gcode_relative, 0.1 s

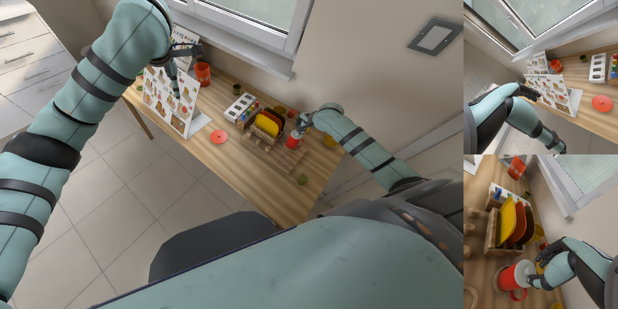R 430 -470 157, -1 -4 -100, 96 -29 0, 25, tips 13 20 104, 17 59 105, 3 57 105. L 522 -14 427, 0 0 -100, -100 0 0, 81, tips 13 10 103, 18 -89 104, 3 -89 105. Base. Camera 85 -26 728, 48 -18 -86, -33 -94 2

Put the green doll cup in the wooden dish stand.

T1 G91 G1 X-8.9 Y-3.9 Z2.1 A-1.0 B0.3 C-4.5 S22.3
